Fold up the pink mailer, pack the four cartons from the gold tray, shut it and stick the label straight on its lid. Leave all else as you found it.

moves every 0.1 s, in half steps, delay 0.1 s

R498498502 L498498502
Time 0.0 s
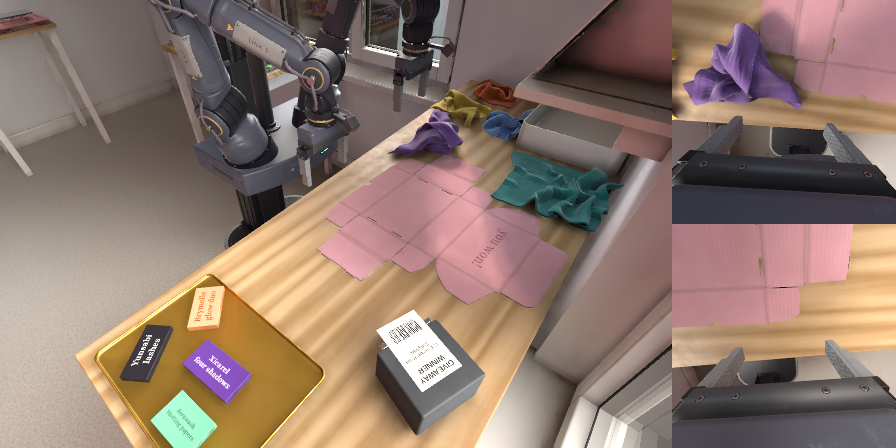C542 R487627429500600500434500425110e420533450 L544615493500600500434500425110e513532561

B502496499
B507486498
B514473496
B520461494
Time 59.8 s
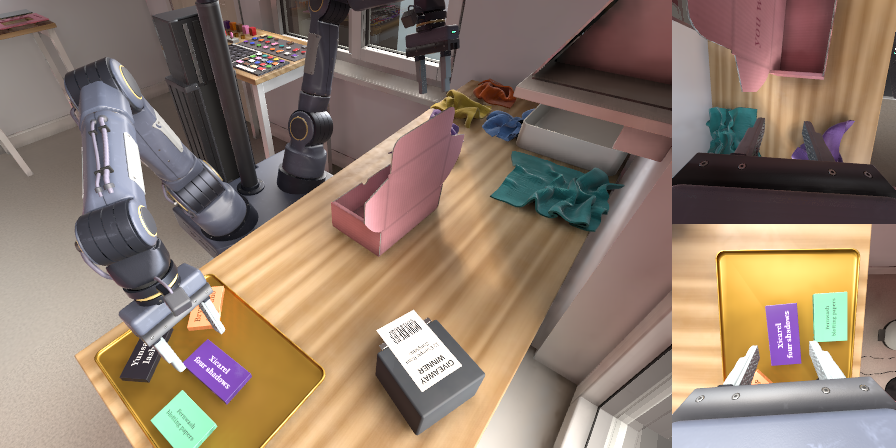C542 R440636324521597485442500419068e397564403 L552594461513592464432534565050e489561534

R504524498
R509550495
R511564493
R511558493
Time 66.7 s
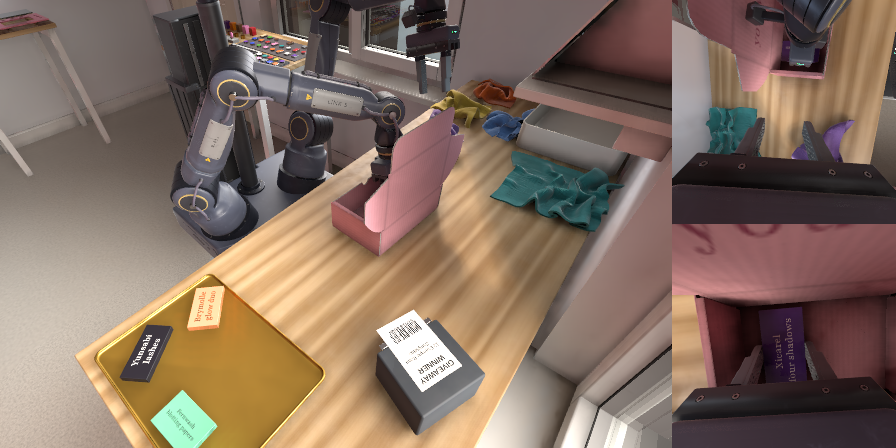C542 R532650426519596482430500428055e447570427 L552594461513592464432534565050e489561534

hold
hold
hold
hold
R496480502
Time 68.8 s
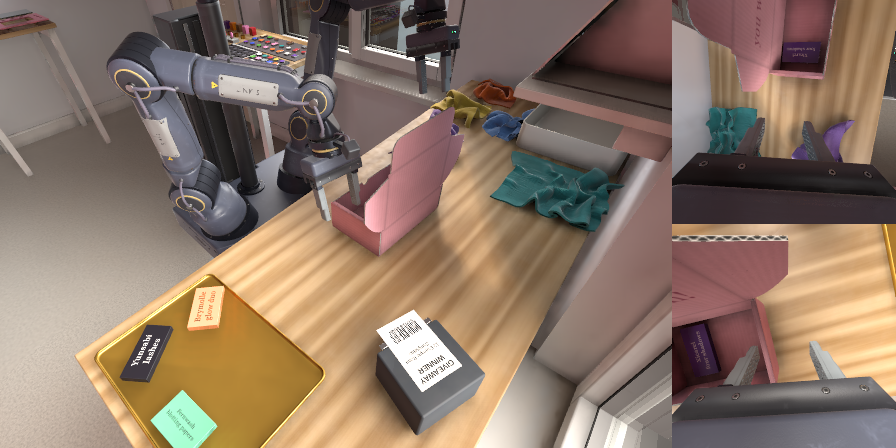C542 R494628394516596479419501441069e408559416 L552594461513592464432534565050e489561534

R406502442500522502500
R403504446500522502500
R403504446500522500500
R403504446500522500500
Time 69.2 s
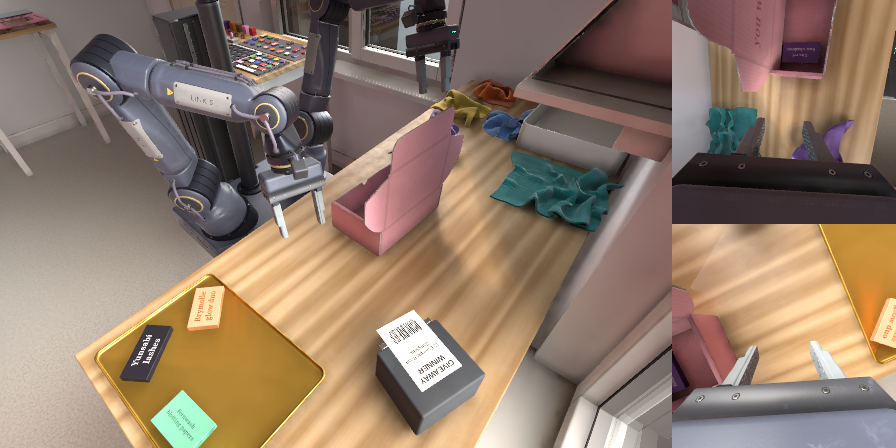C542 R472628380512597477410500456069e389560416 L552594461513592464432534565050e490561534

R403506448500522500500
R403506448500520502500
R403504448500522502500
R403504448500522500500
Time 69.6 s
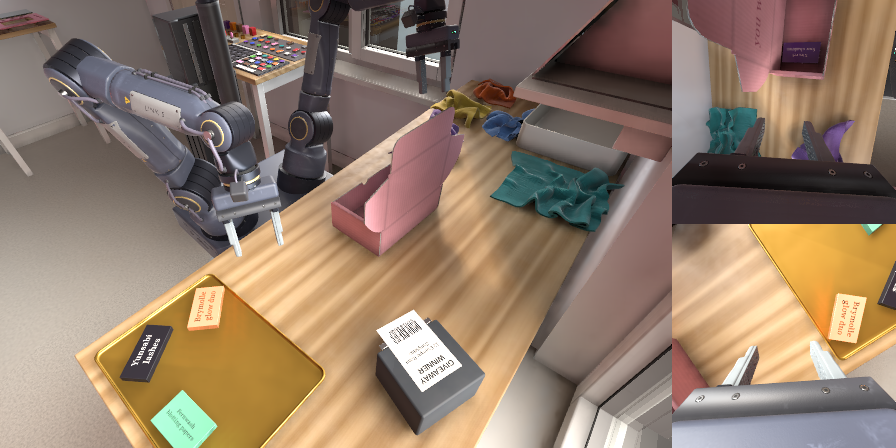C542 R452630368508597476404501470069e377563419 L552594461513592464432534565050e490561534

R407508450498522500500
R416524455498522502500
R430538460500520502500
R458528478500512500500
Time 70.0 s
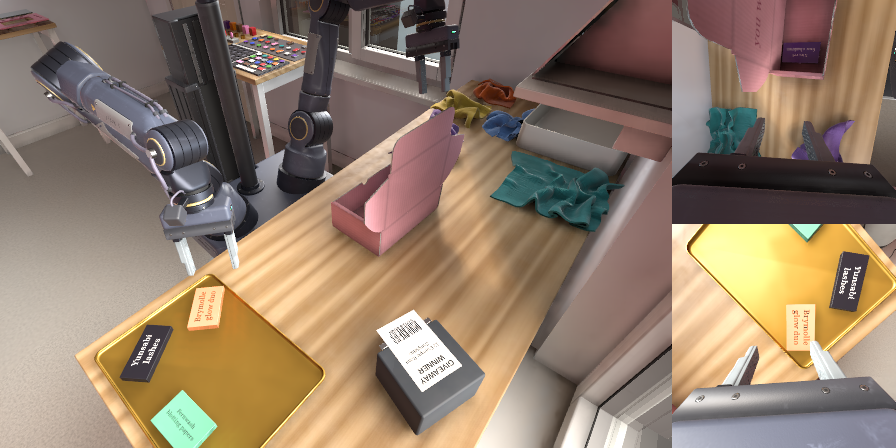C542 R433633358504597474401500486069e371564422 L551594461513592464432534565050e490561534

R486508495
hold
hold
hold
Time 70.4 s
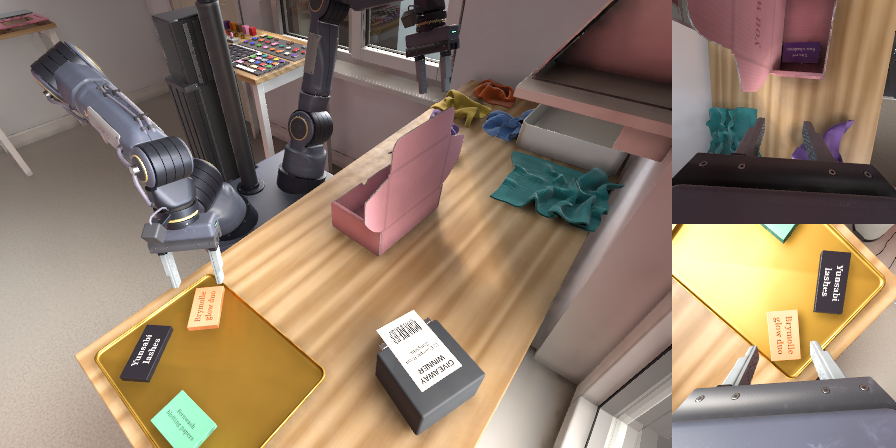C542 R430636356503597474401501490069e371564423 L552594461513592464432534565050e490561534

hold
R502500502
hold
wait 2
R500524496
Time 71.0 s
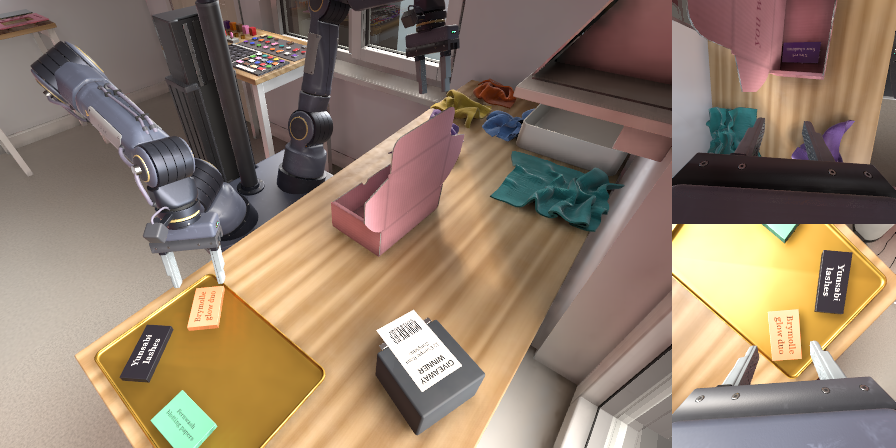C542 R430636356503597474401500489069e371564423 L552594461513592464432534565050e490561534

R499550490
R499564488
R499558488500502500500
R499544490
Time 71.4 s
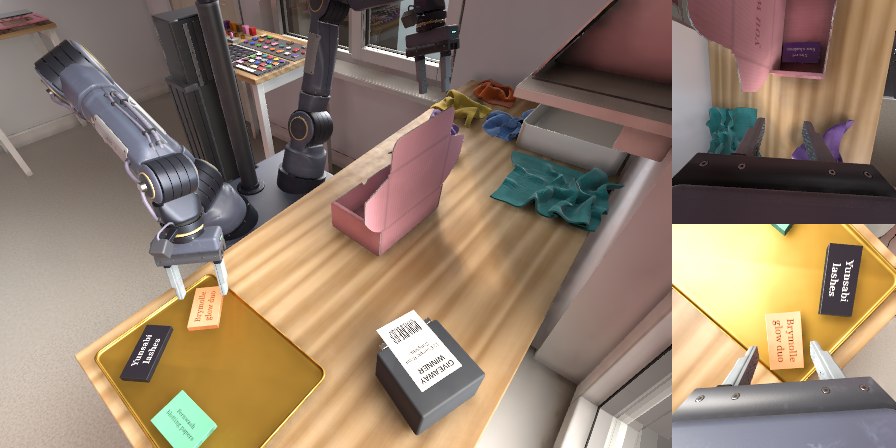C542 R430644354503597474401500489069e375563421 L552594461513592464432534565050e490561534

R499526494
hold
R500502500
hold
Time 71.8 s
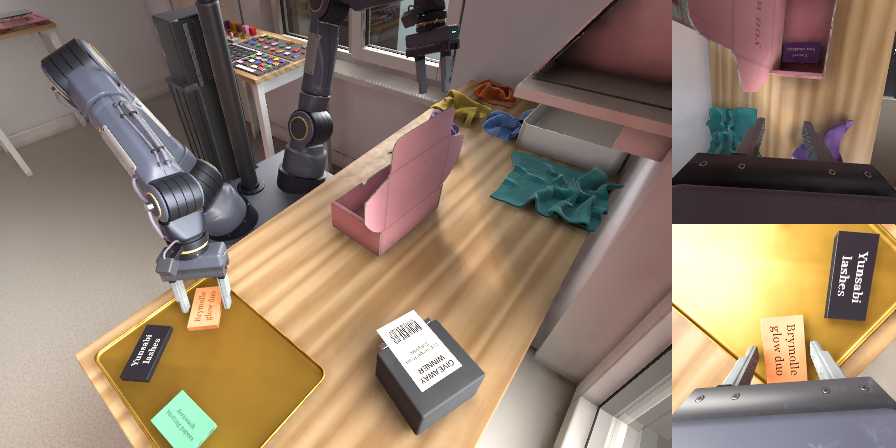C542 R430651353503597474400500490069e379562419 L552594461513592464432534565050e490561534

R498498502500500500497
R498498502
hold
R500500500500500500497
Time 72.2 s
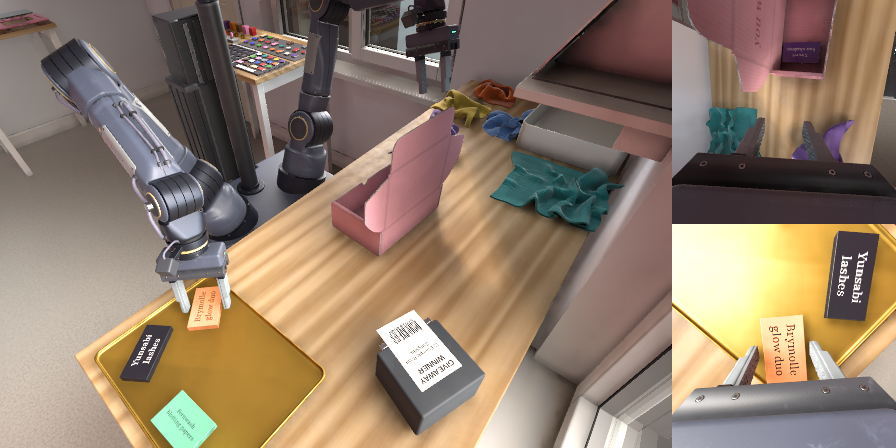C542 R430651353503597474400500490066e379562419 L552594461513592464432534565050e490561534

hold
R498498502500500500497
R498498502
R500498502500500500497
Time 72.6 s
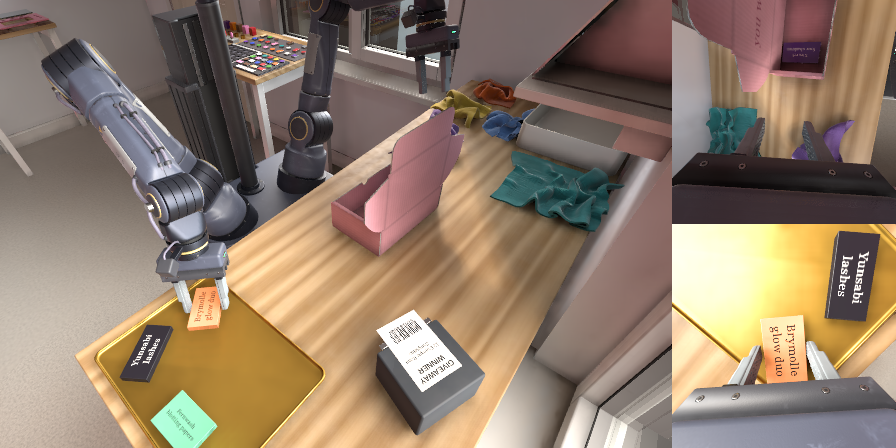C542 R430651353503597474400500490060e379562419 L552594461513592464432534565050e490561534

hold
R500498500500500500497
hold
R498500502500500500497
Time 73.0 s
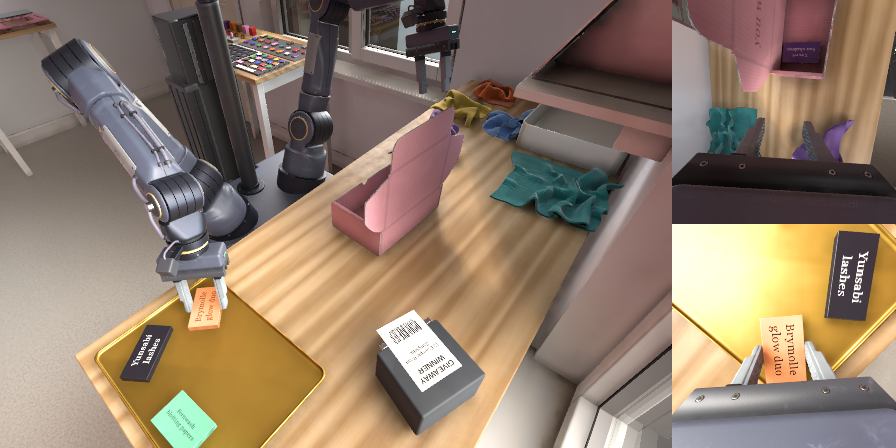C542 R430651353503597474400500490055e379562419 L552594461513592464432534565050e490561534

hold
hold
hold
hold
R500486500
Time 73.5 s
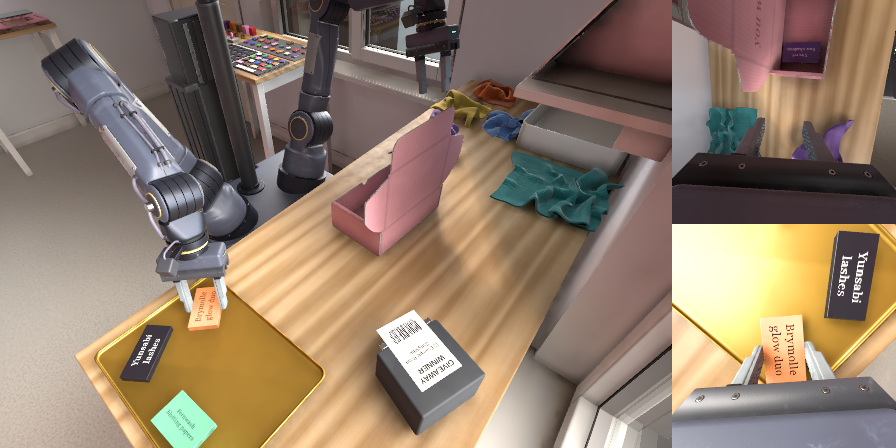C542 R430651353503597474400500490054e379562419 L552594461513592464432534565050e490561534

R500466500
R502432502
R509406507500496500500
R534410524500486500500
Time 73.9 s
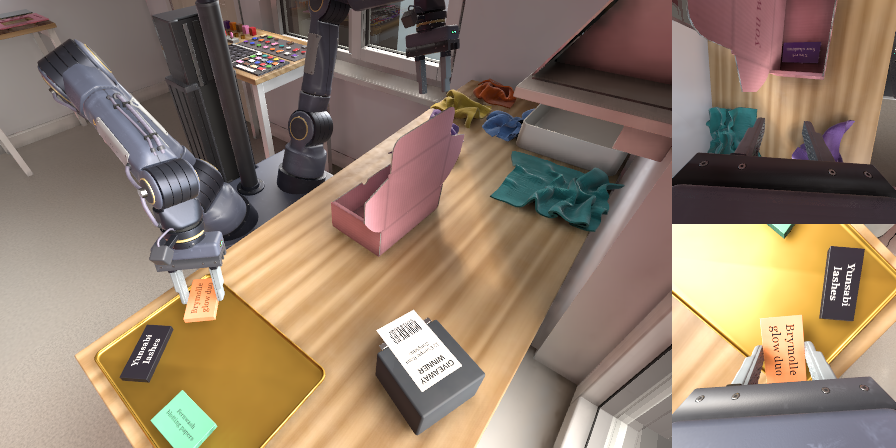C542 R431639353503597474401500489054e375563421 L552594461513592464432534565050e490561534

R562432541500476500500
R581462553500472500500
R589484556500472500500
R596492560500470500500
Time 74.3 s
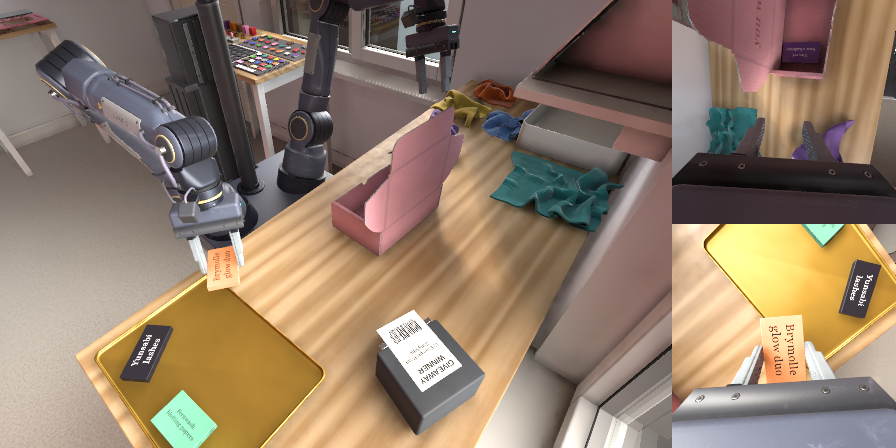C542 R444629362507597475404500473054e375563420 L552594461513592464432534565050e490561534

R594494560500470500500
R596494562500470500500
R594494560500470498500
R592496560500472498500
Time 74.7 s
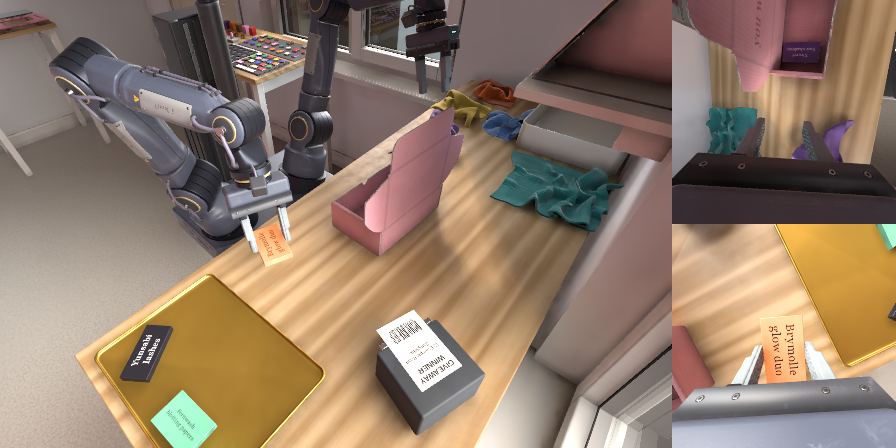C542 R467628376512597477413500451054e387561416 L552594461513592464432534565050e490561534

R592494560500472498500
R596494562500470500500e568494501
R592494562500472500500
R588496565500478498500
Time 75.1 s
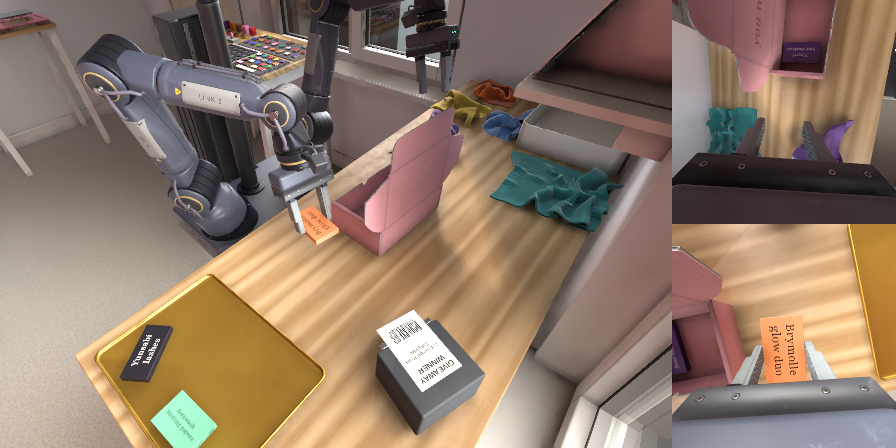C542 R487627388516597480425499434054e402559416 L552594461513592464432534565050e490561534

R587498571500484498500
R583498571
R583500573500496500500
R582510567
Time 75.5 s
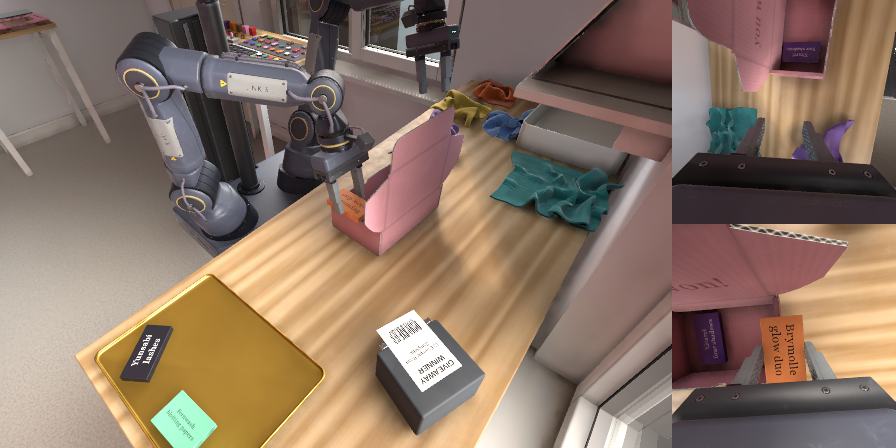C542 R506627403518597482430500429054e417560418 L552594461513592464432534565050e489561534

R573520556
R543516531
hold
R498498500
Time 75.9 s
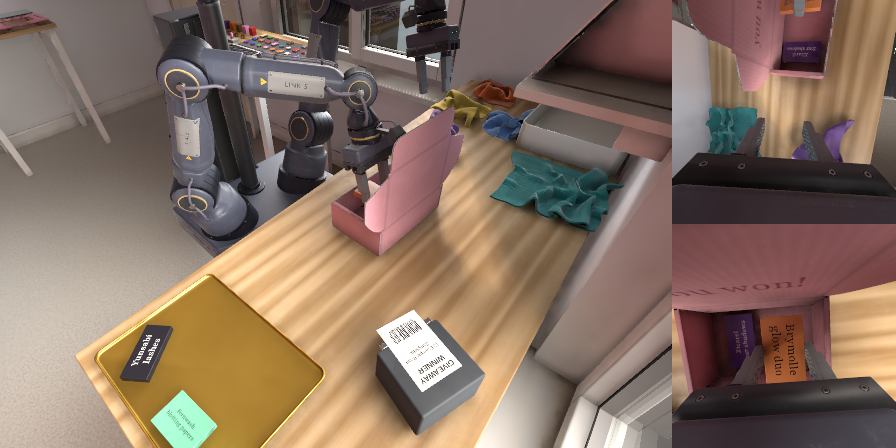C542 R516630411518597482430500428054e428562421 L552594461513592464432534565050e489561534

R496500500500500498500
hold
hold
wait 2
R496498500
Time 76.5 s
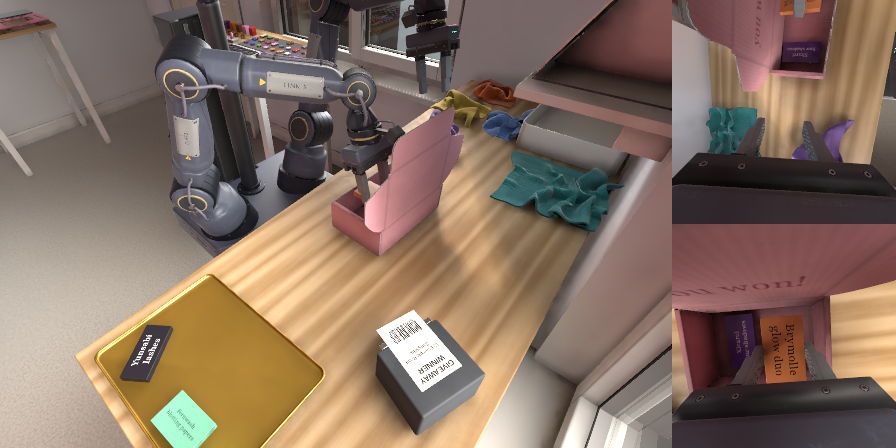C542 R516630411519597482430500428054e427562421 L552594461513592464432534565050e489561534

R496498498
hold
hold
hold
R500534496
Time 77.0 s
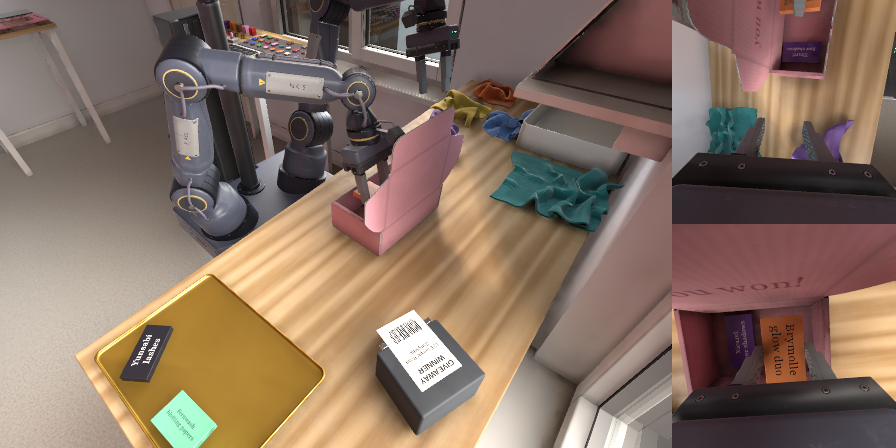C542 R516630410519597482430500428054e427562421 L552594461513592464432534565050e490561534

R503570494
R501590494 L498498500
R498584498
R498560500500498500500
